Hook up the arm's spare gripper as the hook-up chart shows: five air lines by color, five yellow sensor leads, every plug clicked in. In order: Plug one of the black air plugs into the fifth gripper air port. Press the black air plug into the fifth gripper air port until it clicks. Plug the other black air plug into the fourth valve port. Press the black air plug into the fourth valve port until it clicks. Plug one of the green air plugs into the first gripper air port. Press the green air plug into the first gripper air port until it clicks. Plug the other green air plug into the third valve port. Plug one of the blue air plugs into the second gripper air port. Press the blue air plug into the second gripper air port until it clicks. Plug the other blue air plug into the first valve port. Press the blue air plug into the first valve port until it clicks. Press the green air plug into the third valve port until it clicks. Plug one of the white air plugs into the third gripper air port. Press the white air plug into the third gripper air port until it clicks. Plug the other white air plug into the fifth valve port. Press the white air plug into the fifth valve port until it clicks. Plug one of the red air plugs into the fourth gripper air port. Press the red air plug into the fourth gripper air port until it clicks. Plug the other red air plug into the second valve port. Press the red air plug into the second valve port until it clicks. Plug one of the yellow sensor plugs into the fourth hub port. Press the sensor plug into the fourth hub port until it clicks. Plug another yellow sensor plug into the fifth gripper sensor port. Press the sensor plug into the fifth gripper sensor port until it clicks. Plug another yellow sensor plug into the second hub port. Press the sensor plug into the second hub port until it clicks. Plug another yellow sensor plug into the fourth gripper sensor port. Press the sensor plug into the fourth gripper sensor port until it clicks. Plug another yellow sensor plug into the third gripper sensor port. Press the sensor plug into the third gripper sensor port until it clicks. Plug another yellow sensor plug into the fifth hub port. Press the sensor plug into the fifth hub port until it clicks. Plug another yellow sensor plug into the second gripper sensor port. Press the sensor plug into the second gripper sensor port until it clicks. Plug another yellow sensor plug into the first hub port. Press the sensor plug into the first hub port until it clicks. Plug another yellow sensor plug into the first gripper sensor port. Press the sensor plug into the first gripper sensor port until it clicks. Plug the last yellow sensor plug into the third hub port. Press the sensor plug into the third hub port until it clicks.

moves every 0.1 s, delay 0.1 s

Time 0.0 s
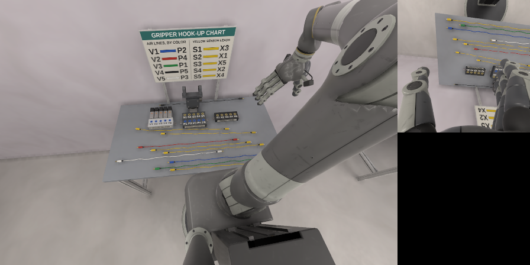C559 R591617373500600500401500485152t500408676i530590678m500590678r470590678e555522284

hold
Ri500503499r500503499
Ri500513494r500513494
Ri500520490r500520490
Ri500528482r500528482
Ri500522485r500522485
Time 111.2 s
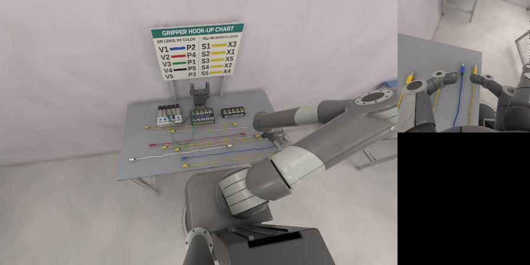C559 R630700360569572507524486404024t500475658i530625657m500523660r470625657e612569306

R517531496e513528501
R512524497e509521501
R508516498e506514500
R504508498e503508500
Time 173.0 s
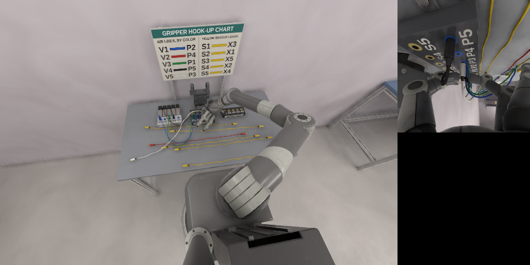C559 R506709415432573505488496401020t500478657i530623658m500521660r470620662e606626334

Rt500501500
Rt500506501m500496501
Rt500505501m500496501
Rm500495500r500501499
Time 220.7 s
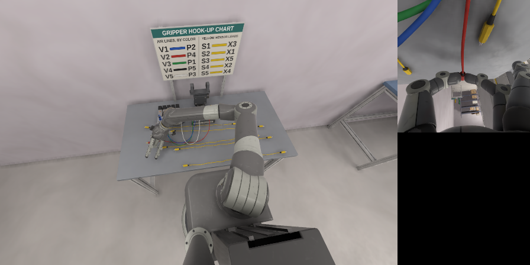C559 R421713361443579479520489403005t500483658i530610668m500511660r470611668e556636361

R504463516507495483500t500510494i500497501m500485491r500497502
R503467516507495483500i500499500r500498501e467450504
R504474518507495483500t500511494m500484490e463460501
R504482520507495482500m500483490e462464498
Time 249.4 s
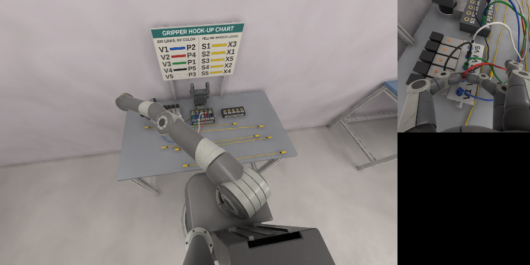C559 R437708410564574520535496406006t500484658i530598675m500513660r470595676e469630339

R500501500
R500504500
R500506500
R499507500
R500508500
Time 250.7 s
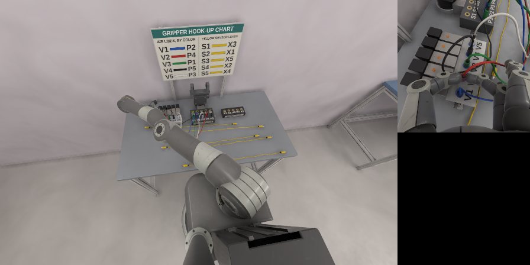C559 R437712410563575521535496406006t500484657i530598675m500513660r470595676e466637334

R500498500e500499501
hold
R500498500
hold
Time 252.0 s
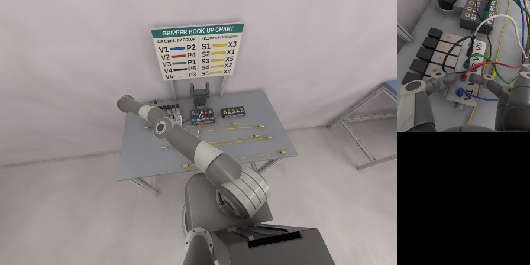C559 R437712410564574520535496406025t500475658i530623658m500523660r470625657e467636335

R499499499i500502498m500499500
R498499499e494504493
R498499499e494504492
hold
Ri500503497
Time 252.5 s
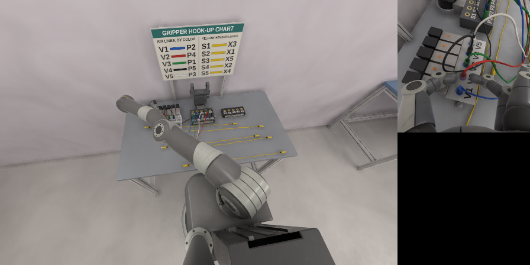C559 R436711410563575520535496406024t500475657i530623659m500523660r470624657e465637333

R501499500
hold
hold
R500496498e512488516
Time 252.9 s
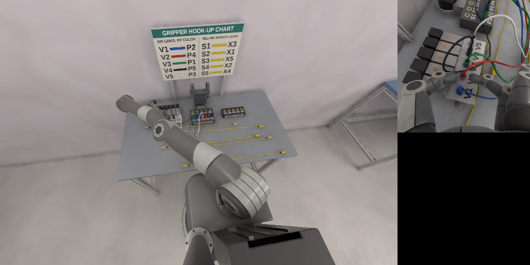C559 R436711410564574520535496406024t500475658i530623659m500523660r470624657e465637333

R500492496
R502485495
R503478489
R503470485
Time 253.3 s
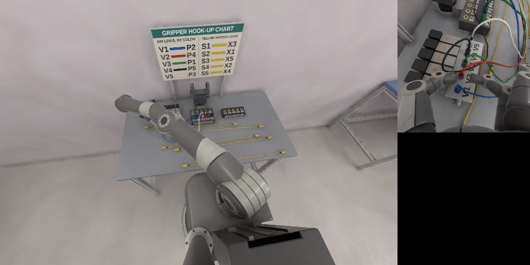C559 R436708408563574521535496407024t500475658i530622659m500522660r470624657e472629341

R504462481
R504455478
R504451476
R504452476e512458502
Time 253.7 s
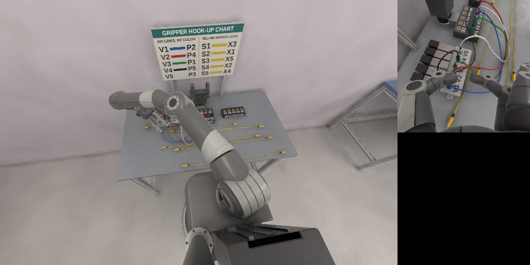C559 R438691400563575522536497407024t500475658i530622659m500522660r470624657e482611350

R504456479e509464499
R503461481e505466495
R502469485e502473494
R501479490e500484495
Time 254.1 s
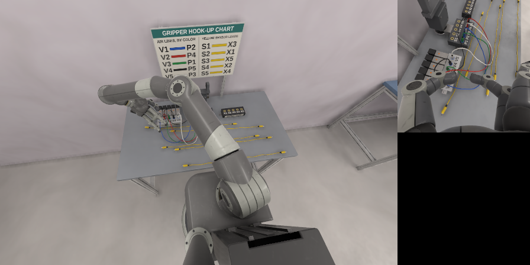C559 R439672390563575522536497407024t500475658i530622659m500522660r470624657e488593350

R500489495
hold
hold
hold
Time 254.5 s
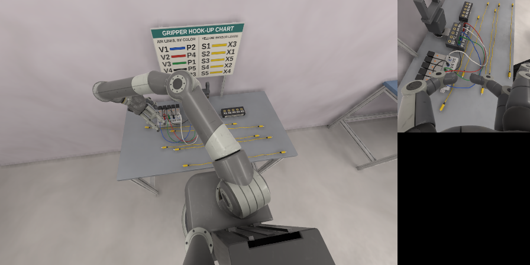C559 R440666388563575521535496407024t500475658i530622659m500522660r470624657e488588349

hold
R501500501
R503500501
R505501501499501501500
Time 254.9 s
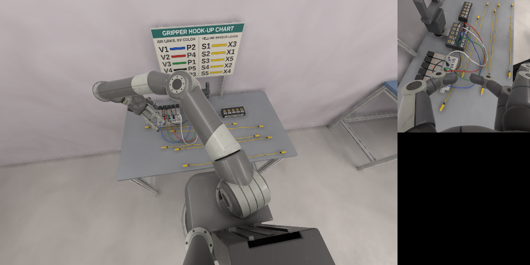C559 R440666388563575520535496406024t500475658i530622659m500522660r470624657e488588349

R506502502
R508502502499501501500
R510502502498501501500
R513503503497501501500
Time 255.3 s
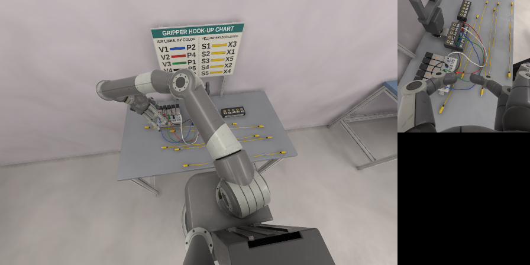C559 R443667388563576518534495406024t500475658i530622659m500522660r470624657e491587350

R514504504497502501500
R516504504497502502500e518501509
R518504503497502502500e522502510
R520504504497502503500
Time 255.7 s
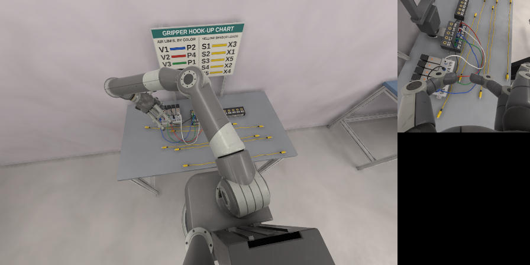C559 R448669390562578514532492406024t500475658i530622659m500522660r470624657e497587353

R521503504496502503500
R522503503496502503500
R523504502496503503500
R524503502496503504500e529501508
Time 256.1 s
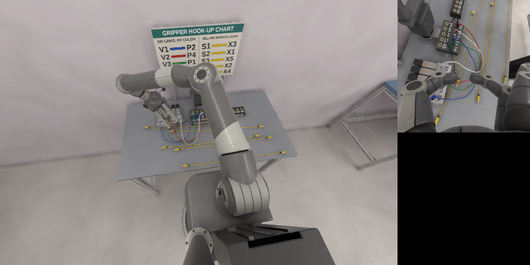C559 R459671391558581507529488405024t500475658i530622659m500522660r470624657e508587357

R525503501496503504500e533502508
R527503501496503504500
R527502500496503505500
R527501499496503505500
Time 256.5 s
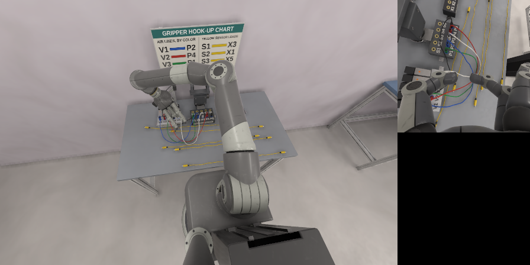C559 R470672392553585500526484405024t500475658i530622659m500522660r470624657e522587360

R528500498496503505500e537500501
R528500497497503506500e540501500
R528499497497503506500e540500498
R528498496497503506500
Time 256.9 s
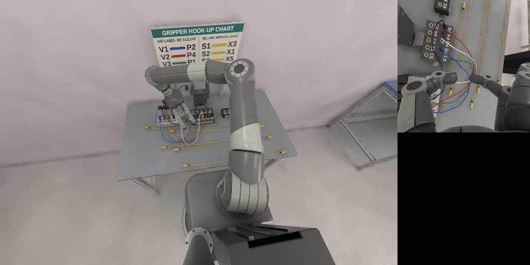C559 R482672391545589494524482405024t500475658i530622659m500522660r470624657e539586361

R527498494498503506500
R527497494498502506500
R527496493498502506500
R526496492499503506500e539500488
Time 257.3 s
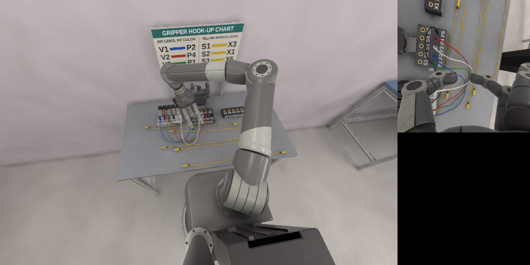C559 R494671388535593490522481404024t500475658i530622659m500522660r470624657e556584358

R525496491499503506500
R525495490499502507500
R524494490500502506500
R523494490500502506500
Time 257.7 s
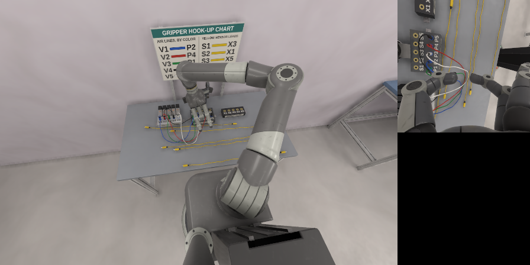C559 R506669384525596489521483404024t500475658i530622659m500522660r470624657e574584352

R522495489500502506500
R521495489501502505500
R520494488501502505500
R519494488501502505500
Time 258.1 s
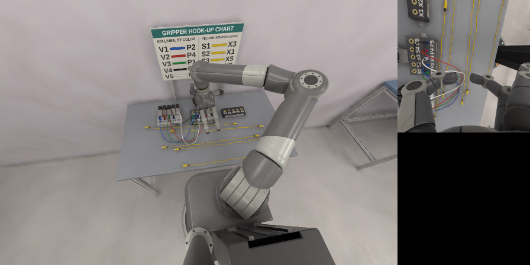C559 R515667379516598490519487403024t500475658i530622659m500522660r470624657e589583343

R518494488502502504500
R516495488502502504500
R515495488501501504500e520497478
R514495489501501503500e518497479
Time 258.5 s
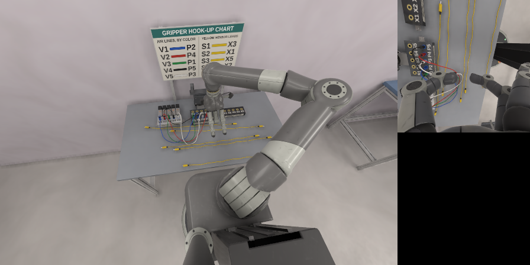C559 R522664374509599493517491402024t500475658i530622659m500522660r470624657e601583333

R513496489502501503500e516497479
R512496490502501503500
R511496490502501502500
R509497490502501502500
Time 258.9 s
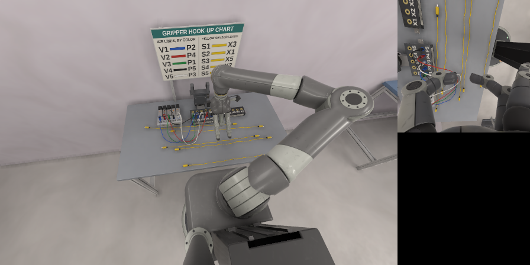C559 R528662369504600496516495401024t500475658i530622659m500522660r470624657e609582323

R508497491501501502500
R508498492501501502500e508497484
R506498494
R505498495501500501500
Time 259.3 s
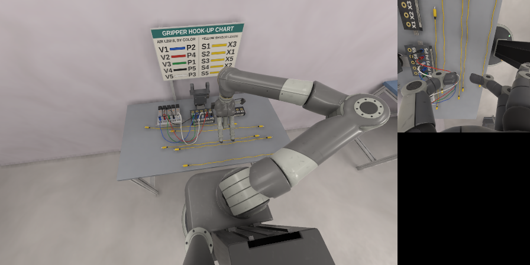C559 R531661366502600498515498401024t500475658i530622659m500522660r470624657e614582315

R504499495501500501500
R503499496
R502499497
R501500498500500500500
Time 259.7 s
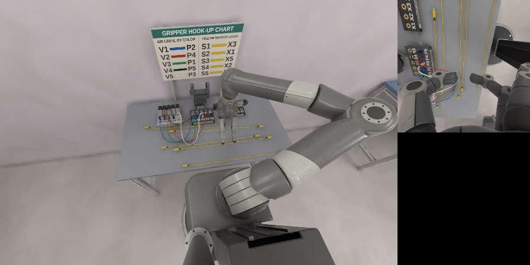C559 R533661364500600500515500401024t500475658i530622659m500522660r470624657e616582311

hold
hold
hold
R502502503501499498500
R505505507501498496500
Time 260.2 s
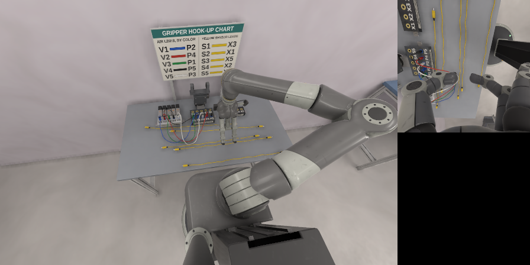C559 R534661363500600500515500401024t500475658i530622659m500522660r470624657e616582310

R509509512501497493500
R513513517502495490500
R517516521503493488500
R519518523503492486500e488503521
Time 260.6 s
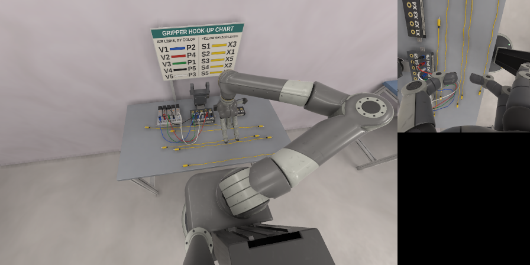C559 R538665368511599502520500402024t500475658i530622659m500522660r470624657e613580315

R521519525503491485500e486505523
R521520526504491484500e486505522
R521520526504492484500e486506522
R520521525504492484500e488508521
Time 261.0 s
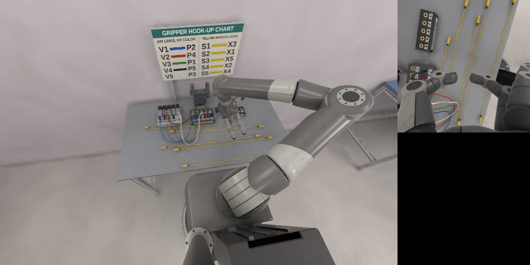C559 R547673380532594509533498406024t500475658i530622659m500522660r470624657e607582324

R521521525504491484500e487512521
R521521525504491485500
R520523524504492486500
R518525522503493487500e491520517
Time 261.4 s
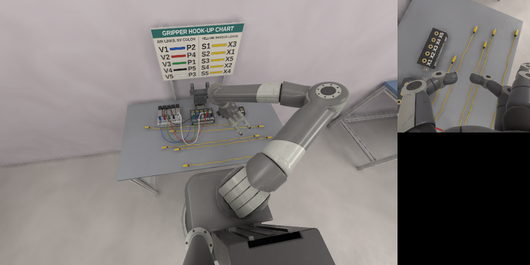C559 R557682391551584519544493410024t500475658i530622659m500522660r470624657e602587333

R515529519503494489500e492525516
R513533515503495491500e495528513
R511536512502496494500e497531510
R509538510502497496500e498532508
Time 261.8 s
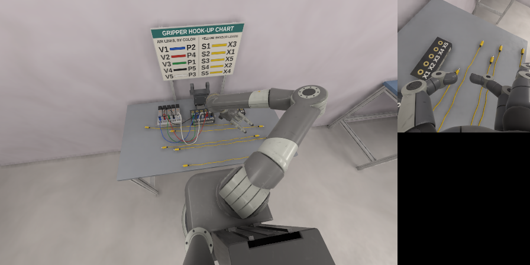C559 R565695400562574526550488414024t500475658i530622659m500522660r470624657e598598340

R507535508501498497500e497529507
R505529506501498498500e497523505
R503521504501498498500e498517503
R503513502e501512500
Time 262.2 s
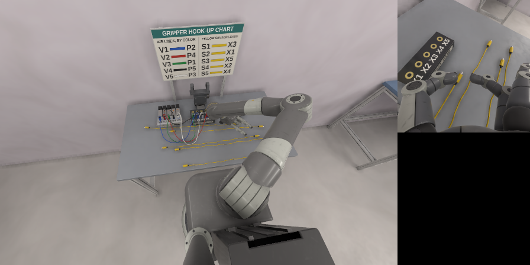C559 R568710404565570529552486416024t500475658i530622659m500522660r470624657e597610344

R501506501
hold
hold
hold
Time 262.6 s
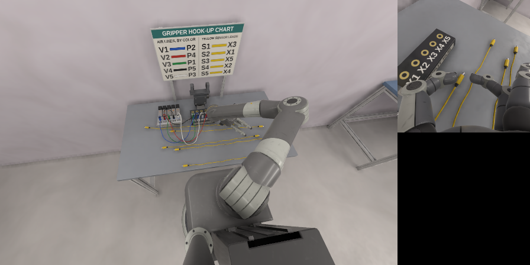C559 R569714405566569530553486416024t500475658i530622659m500522660r470624657e596613344

R500502500t500496500m500504500
R500505500
R500509500
R500511500
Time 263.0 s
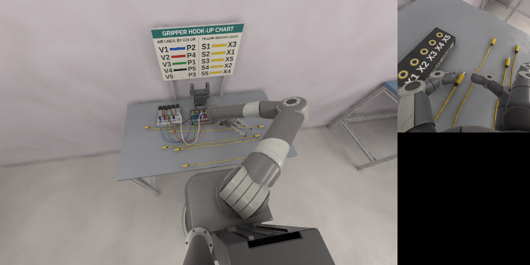C559 R569715405566569530553486416030t500472658i530622659m500526660r470624657e596614344

R500513500
R500513500e500511500
R500513500e501512499
R500511500
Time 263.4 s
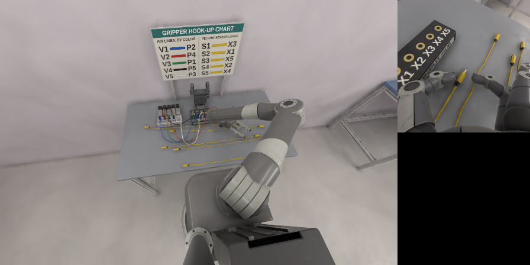C559 R569720405566569530553486416032t500471658i530622659m500526660r470624657e596617345

R500509500
R500508499
R500504500
R500503500
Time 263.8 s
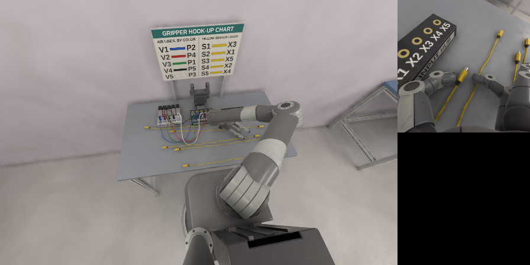C559 R569725405566569530553486416031t500472657i530622659m500526660r470625657e595621345

hold
Rt500499501
Rt500499502r500499500
hold
Rt500504502i500502498m500496500
Rt500504501m500495500
